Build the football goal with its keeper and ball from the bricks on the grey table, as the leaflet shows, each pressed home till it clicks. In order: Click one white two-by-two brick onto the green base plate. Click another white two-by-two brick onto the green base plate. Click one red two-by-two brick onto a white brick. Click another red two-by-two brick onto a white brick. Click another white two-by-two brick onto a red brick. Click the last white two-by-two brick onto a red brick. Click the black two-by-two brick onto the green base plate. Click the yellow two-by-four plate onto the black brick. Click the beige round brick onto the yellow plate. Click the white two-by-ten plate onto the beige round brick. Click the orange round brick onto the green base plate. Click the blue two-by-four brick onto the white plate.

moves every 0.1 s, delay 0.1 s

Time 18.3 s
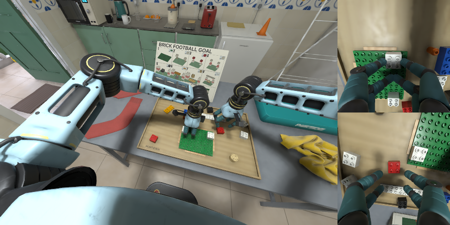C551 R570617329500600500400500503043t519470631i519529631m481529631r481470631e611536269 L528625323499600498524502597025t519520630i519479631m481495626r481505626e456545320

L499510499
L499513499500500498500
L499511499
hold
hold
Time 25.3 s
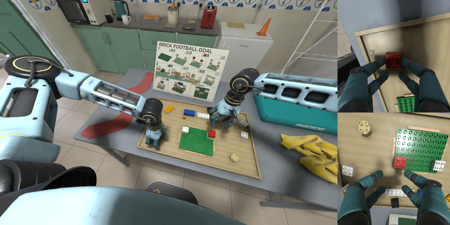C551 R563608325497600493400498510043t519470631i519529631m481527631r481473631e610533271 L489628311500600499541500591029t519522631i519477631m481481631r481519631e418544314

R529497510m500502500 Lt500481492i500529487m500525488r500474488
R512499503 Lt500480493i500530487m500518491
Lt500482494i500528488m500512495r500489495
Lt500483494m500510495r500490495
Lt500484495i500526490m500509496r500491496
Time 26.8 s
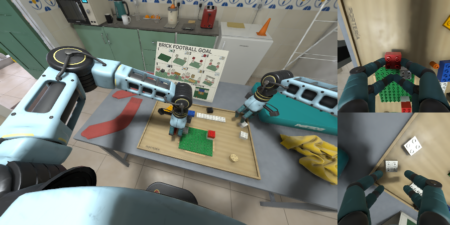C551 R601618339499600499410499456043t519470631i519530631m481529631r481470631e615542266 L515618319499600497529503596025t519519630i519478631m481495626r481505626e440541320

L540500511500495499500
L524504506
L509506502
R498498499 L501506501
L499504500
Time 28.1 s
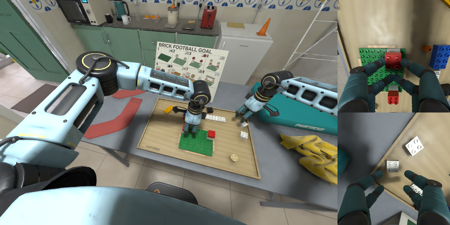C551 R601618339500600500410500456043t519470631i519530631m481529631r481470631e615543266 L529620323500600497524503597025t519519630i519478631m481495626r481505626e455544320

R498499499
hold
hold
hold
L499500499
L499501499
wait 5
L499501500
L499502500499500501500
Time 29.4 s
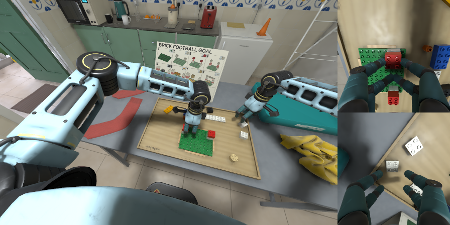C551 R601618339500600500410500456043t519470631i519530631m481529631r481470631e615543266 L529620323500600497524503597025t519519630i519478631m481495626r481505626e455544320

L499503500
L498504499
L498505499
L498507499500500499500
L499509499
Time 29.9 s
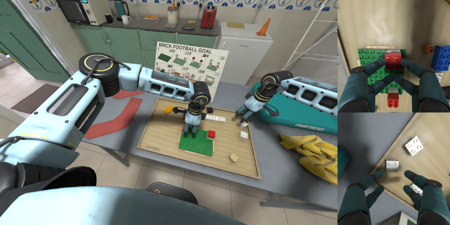C551 R601618339500600500410500456043t519470631i519530631m481529631r481470631e615543266 L528621323499600496524504597025t519519630i519478631m481495626r481505626e456545320

L498512499500500498500
hold
L498509499
hold
hold
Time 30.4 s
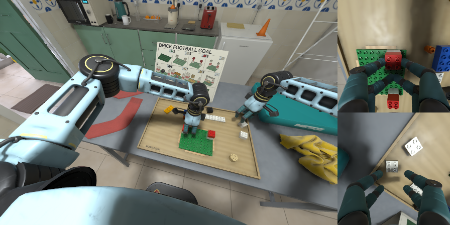C551 R601618340500600500410500456043t519470631i519530631m481529631r481470631e615543267 L529623324500600497524503597025t519519630i519478630m481495626r481505626e456546321

R500512502500502500500t500503499i500496499m500497500r500504499 L499506499499500500500t500488496i500520493m500510495r500490495
R502524504500503500500t500506499i500491499m500492499r500510498 L499503499t500501500i500501500m500499500r500499500
R502530504500503500500t500502500i500497500m500498500r500504500 L499501499t500502500i500498500m500498500r500502500
R502526502t500499500i500501500m500501500r500499500 L499498500500500500500t500504500i500496500m500496500r500504500
R500516500i500504501m500503501 L499491500t500509500i500492500m500486502r500515502
R499507499t500504500i500496500m500496500r500504500 L498481500t500510501i500491500m500483503r500517503
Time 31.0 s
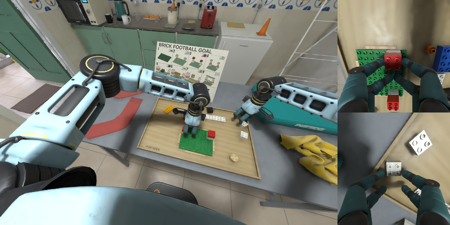C551 R602626340500600499409499458036t519473631i519525631m481526630r481476631e613546268 L529623323499600496524504597030t519522630i519475631m481492627r481507627e456546320

Rt500510500m500491500r500504500 L494465503t500505501i500494500m500484503r500517503
R498501499i500495500m500495500 L489452510500498500500i500500501m500489503r500512503
Rt500504500i500496500m500496500r500504500 L477455525500486500500m500493502
R499499499t500498500i500501500m500496500r500504500 L468467537500475500500i500503500r500504501
L471483532500475500500
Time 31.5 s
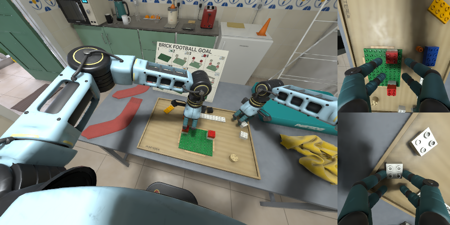C551 R602628341500600500409500458028t519479631i519524631m481521631r481478631e613547269 L526610326499600497521503598044t519529631i519470631m481474631r481527631e451540320

Rt500505499i500493499m500495499r500505499 L481493520
Rt500515495i500478493m500483493r500518493 Lm500499500r500501500
Rt500523490i500467485m500472485r500529485
Rt500523490i500466483m500474485r500526485
Rt500521492i500468485m500485492r500515492
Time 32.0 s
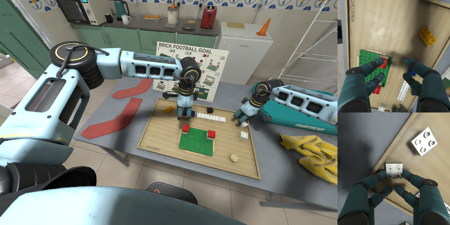C551 R602628340500600500409500458026t519481630i519522631m481506626r481494626e613547269 L519606335500600497500503600042t519529631i519471631m481472631r481529631e445538320

Rt500519493i500470487m500487494r500512494 Lt500502501i500498501m500498501r500502501
Lt500511503i500489503m500489503r500511503
Ri500469486 Lt500522503i500476503m500476503r500524503
Lt500530500i500471500m500470500r500529500
Lt500527497i500471497m500471497r500528497
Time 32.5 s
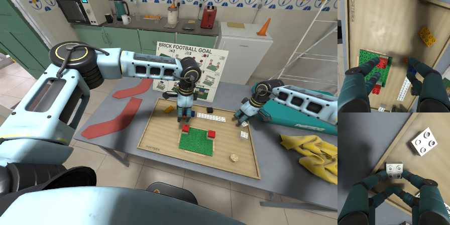C551 R602628340500600500409500458025t519481630i519522631m481505626r481494626e613547269 L519606335500600497500503600070t519544634i519458634m481458634r481542634e445538320

Li500481497r500519497
Lm500490498
Rm500488493r500512493
Rm500489493r500511493
R496495498500499499500t500523490i500464481m500484489r500517489 L492502509501492500500t500488500i500512500m500512500r500488500
R490487495500495499500i500463480m500482488r500518489 L478506526501478500500i500512500e486500499
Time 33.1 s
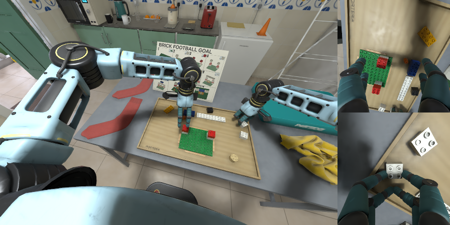C551 R602628340500600500409500458025t519481630i519522631m481505626r481494626e613547269 L519606335500600497500503600112t519566631i519434631m481434631r481566631e445538320

R477479490500488500500t500524490e502486496 L463511543501465500500t500488500i500511500
R459474483500479500500r500518489 L454514552502458500500t500489499i500510499m500510499r500490499
R443473477500473500500r500519489 L451516556502455500500t500488497i500511499m500510499r500490499
R434475472499468500500 L451519556502454501500t500488492i500511496m500511497r500489497
R431477470499467500500 L458523548502461501500t500484484i500512488m500512489r500488489
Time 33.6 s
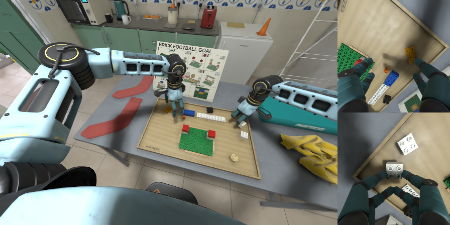C551 R592620336501600500418501443025t519481630i519522631m481504626r481494626e615542267 L507610350501600498459502591081t519547630i519450631m481450631r481550631e438539319

R430479469498466501500 L470526534502473501500t500485484i500517482m500516484r500484484
R429479469499466501500 L483524519t500489488i500515484m500515484r500485484
R429480469499465501500 L492516508i500511489m500511488r500489488
R434486471499468500500 Li500504495m500505494r500495494
R444498475499472500500e480494519 Li500500499m500499500r500501500
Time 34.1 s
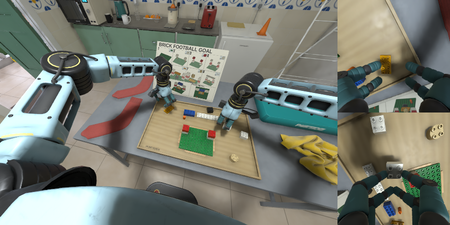C551 R565612325501600500452500413025t519481630i519522631m481505626r481494626e612536268 L495619363500600500429501571041t519528612i519471614m481470615r481530615e435544319

R459507482499480501500 L500500499500500500500t500497499i500504499m500504499r500496499
R477510489499488501500 Lt499500500i500501500m500500499r500500499
R490509495 Lt500498499i500504499m500504498r500496498
R497507497 Lt500497498i500506497m500506497r500494497
Lt500501500i500499499m500500499r500500499
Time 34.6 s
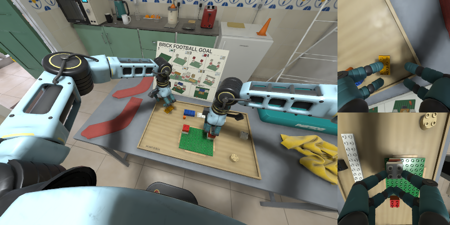C551 R549613318501600499476499403025t519481630i519522631m481505626r481494626e607535274 L495619363500600500429500570036t518526611i519474612m481473612r481527612e435544320

R500502499
Li500496501
hold
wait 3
R501500499
hold
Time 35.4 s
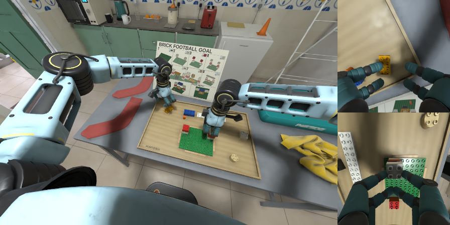C551 R549614318501600499477499403025t519481630i519522631m481505626r481494626e607536274 L495619363500600500429500570038t518527611i519473611m481473611r481527611e435544320

hold
hold
hold
R500500498
R500501498
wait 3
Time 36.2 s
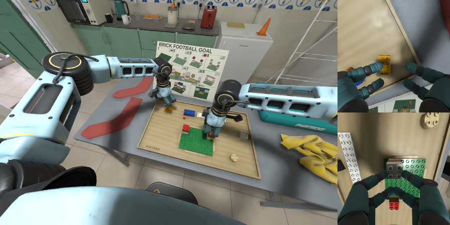C551 R550614318501600499477499403025t519481630i519522631m481505626r481494626e607536274 L495619363500600500429500570038t518527611i519473611m481473611r481527611e435544320

hold
R499500500499500500500
R498500500498501500500
hold
R499501499
R499502499
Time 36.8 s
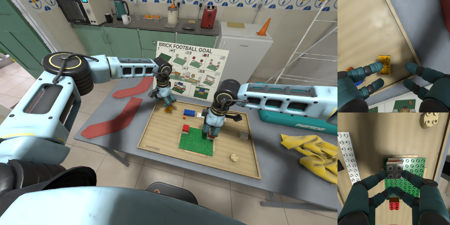C551 R549615318501600497476498403025t519481630i519522631m481505626r481494626e606536274 L495619363500600500429500570038t518527611i519473611m481473611r481527611e435544320

R500503499
R500505499
R500507499501500501500
R500510499
R501512499501500502500
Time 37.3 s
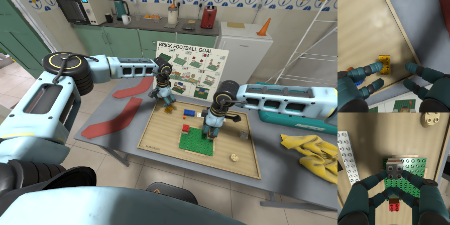C551 R549616318500600498476498403025t519481630i519522631m481505626r481494626e606537275 L495619364500600500429500570038t518527611i519473611m481473611r481527611e435544320

hold
hold
R500509499 L500500500
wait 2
R500505499499500500500t500518493i500471488m500486492r500515492
R500502499499500499500t500506498i500490497m500495497r500505497
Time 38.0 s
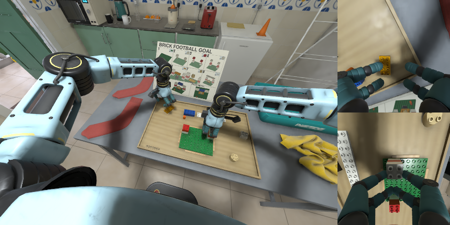C551 R549617319500600498476498403024t519482630i519522630m481505626r481494626e607538275 L495619364500600500429500571038t518527611i519473611m481473611r481527611e436544320

R500500499t500499500i500501500m500501500r500499500
R500498499t500497500i500503500m500503500r500497500
R500493498t500495500i500504500m500504500r500495500
R501486498t500497500i500501500m500508501r500493501
R507473499501502501500t500492501i500508500m500516503r500485503
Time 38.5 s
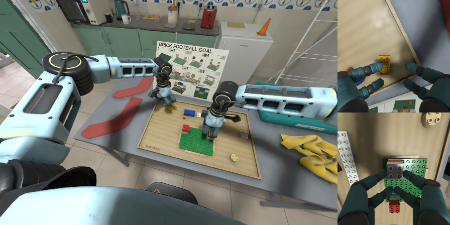C551 R549616318501600497476497403031t519478630i519526630m481508626r481491626e606537275 L495619363500600500429500570038t518527611i519473611m481473611r481527611e435544320

R517464499501503500500i500504501m500517504r500484504
R536469500501506500500i500502500m500515503r500486503
R553483500500507500500m500510502r500491502
R565500501500508500500i500499500m500506501r500494501
R570512501500508500500t500499500e527509466
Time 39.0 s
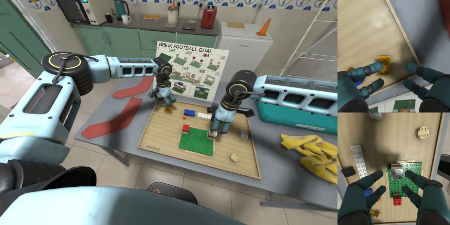C551 R558606318500600499471499404043t519471631i519530631m481526630r481474630e612534268 L495619363500600500429501570038t518527611i519473611m481473611r481527611e435544320

R571518501501508500500e524511467
R569520501501508499500e520511470
R562521500501508499500e515513477
R552521500501507499500e511511482
R534518499m500501500
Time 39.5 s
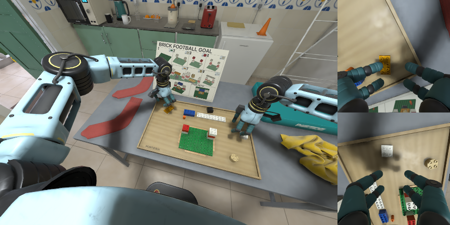C551 R585612320499600499461499408044t519470631i519530631m481529631r481471631e622538255 L495619363500600500429500570038t518527611i519473611m481473611r481527611e435544320

R518513499
hold
R501503499
hold
hold
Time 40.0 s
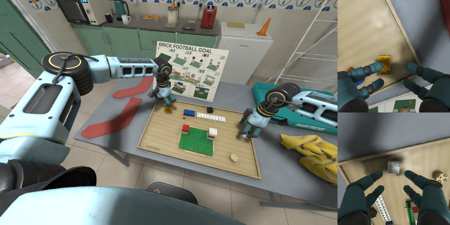C551 R594617320500600500457500410044t519470631i519530631m481530631r481471631e623541252 L495619363500600500429500570038t518527611i519473611m481473611r481527611e435544320

hold
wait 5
R498512500
R497523500
R497528500
R498524500
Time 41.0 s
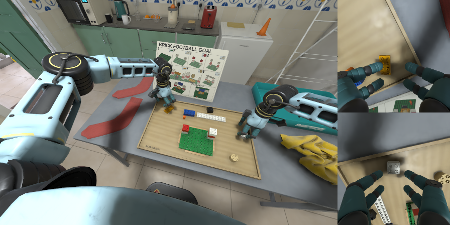C551 R594620320500600500457500410044t519470631i519530631m481530631r481471631e623542253 L495619363500600500429500570038t518527611i519473611m481473611r481527611e435544320

R499515500
R499508499t500506500i500494500m500495500r500505500
R499503499t500512500i500488500m500489500r500511500
R499502499t500512500m500489500r500511500
R499500499t500502499i500496499m500496499r500504499
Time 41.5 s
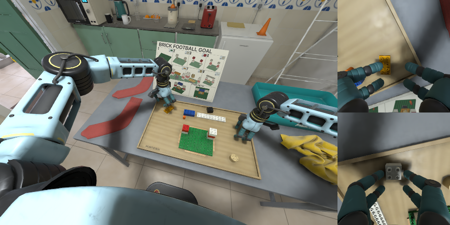C551 R593627320500600500457500410034t519475631i519526631m481526631r481474631e623544255 L495619363500600500429500570038t518527611i519473611m481473611r481527611e435544320

Rt500509496i500485494m500486495r500514495
Rt500517493i500472488m500476489r500525489
Rt500523490i500466483m500470485r500530484
Rm500478488r500522488
Rt500524490i500466483m500483491r500516491
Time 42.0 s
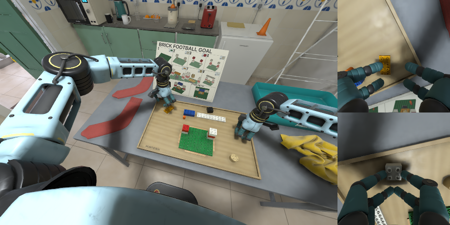C551 R593627320500600500457500410025t519479630i519521630m481506625r481495625e623544255 L495619363500600500429500570038t518527611i519473611m481473611r481527611e435544320

Rt500522491m500485492r500515492
Rt500522492i500467484
R499493499t500523491i500465482m500484491r500517491
R499481499
R493465500
R482449501500498500500i500464481m500483490r500517489
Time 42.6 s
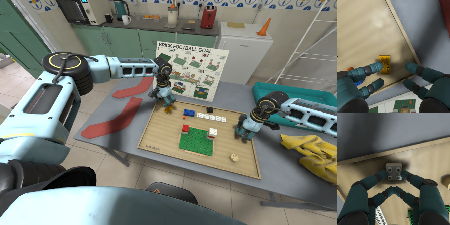C551 R593625320500600500457500410025t519480630i519521630m481506625r481495626e623543254 L495619363500600500429500570038t518527611i519473611m481473611r481527611e435544320

R465447502500496500500e492478509
R446456504499495500500
R431471505499495500500
R422484505499495500500
R418491505499494500500
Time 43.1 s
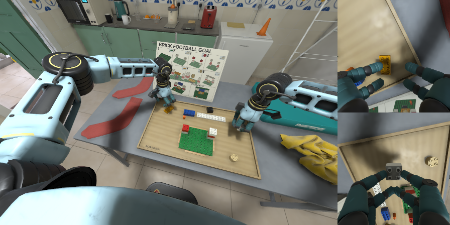C551 R579608321500600500461500408025t519480630i519521630m481506626r481495626e619536258 L495619363500600500429500570038t518527611i519473611m481473611r481527611e435544320

R417494505499494500500
R417495505499494500500e453494546
R417495505500494501500e449494543
R417496505500495501500e444496540
R417498505500495501500
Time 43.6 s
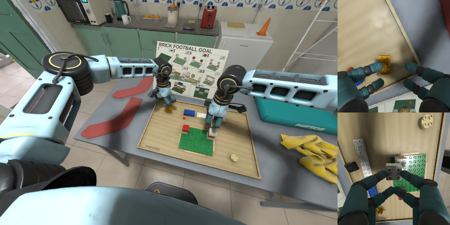C551 R547605324501600498469499405025t519480630i519521630m481506626r481495626e603533276 L495619363500600500429500570038t518527611i519473611m481473611r481527611e435544320

R426507504500495501500
R442520503500496501500
R463527501500497501500
R481524501
R493516500
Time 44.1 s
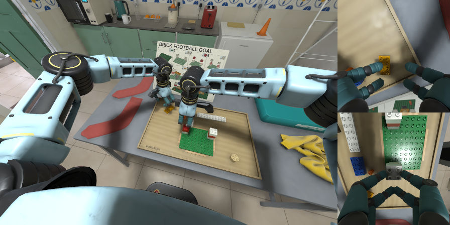C551 R521609325502600497475498403025t519480630i519521630m481506626r481495626e584535287 L495619363500600500429500570038t518527611i519473611m481473611r481527611e436544319

R498509499
R500505499
hold
hold
hold
